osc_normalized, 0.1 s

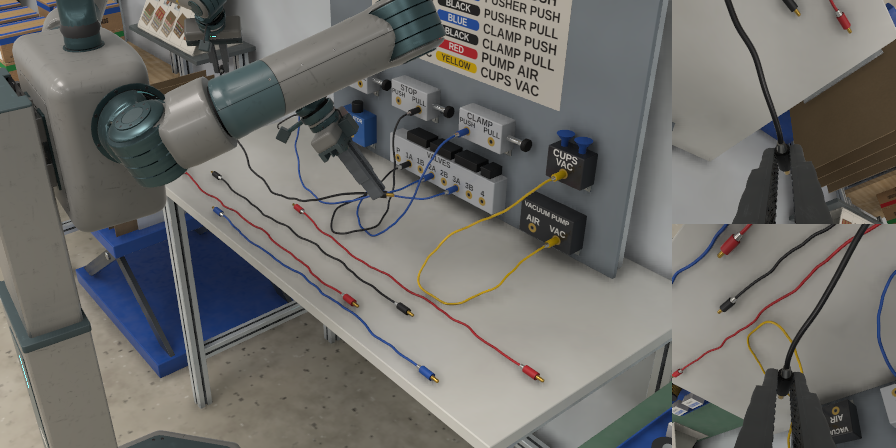R 517 -190 209, 42 -39 -82, 68 73 0, 13. L 476 445 285, 27 51 -82, -89 46 -1, 13. Base. Camera -260 -1380 979, 43 75 -51, 86 -51 -3

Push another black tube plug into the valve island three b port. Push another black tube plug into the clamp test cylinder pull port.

[0.016, 0.029, 0.064, 0.001, -0.001, 0.108, 1.00, 0.056, -0.144, 0.022, 0.005, 0.002, -0.081, 1.00, 0.000, 0.000, 0.000]
